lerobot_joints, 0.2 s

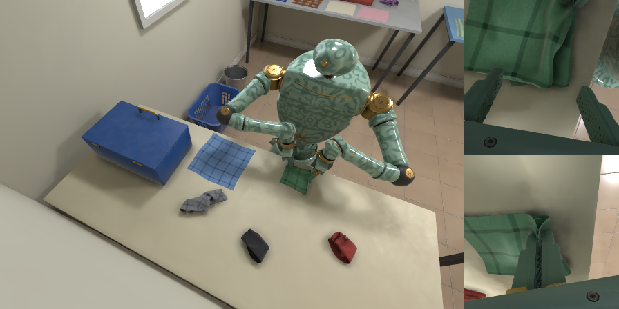R joints 90 30 -97 134 -150 81 -7, 380 1 24, 20 42 -89, -98 -1 -22, 3. L joints 78 39 -73 134 110 -117 39, 390 100 49, 8 -16 -98, -100 0 -8, 80. Torso joints 203. Base. Camera 1031 -47 960, -51 -23 -83, -42 91 1
{"right_j1.pos": 90.3, "right_j2.pos": 29.7, "right_j3.pos": -96.8, "right_j4.pos": 133.7, "right_j5.pos": -150.4, "right_j6.pos": 80.6, "right_j7.pos": -7.4, "right_grip.pos": 3, "left_j1.pos": 78.1, "left_j2.pos": 38.5, "left_j3.pos": -72.6, "left_j4.pos": 134.3, "left_j5.pos": 109.6, "left_j6.pos": -117.0, "left_j7.pos": 38.9, "left_grip.pos": 73, "t1.pos": 202.7, "forward.pos": 0.0, "left.pos": 0.0, "turn_left.pos": 0.0}

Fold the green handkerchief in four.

{"right_j1.pos": 90.3, "right_j2.pos": 29.7, "right_j3.pos": -96.8, "right_j4.pos": 133.6, "right_j5.pos": -150.4, "right_j6.pos": 80.6, "right_j7.pos": -7.4, "right_grip.pos": 3, "left_j1.pos": 77.8, "left_j2.pos": 38.4, "left_j3.pos": -73.1, "left_j4.pos": 132.7, "left_j5.pos": 110.6, "left_j6.pos": -116.9, "left_j7.pos": 37.9, "left_grip.pos": 81, "t1.pos": 202.6, "forward.pos": 0.0, "left.pos": 0.0, "turn_left.pos": 0.0}
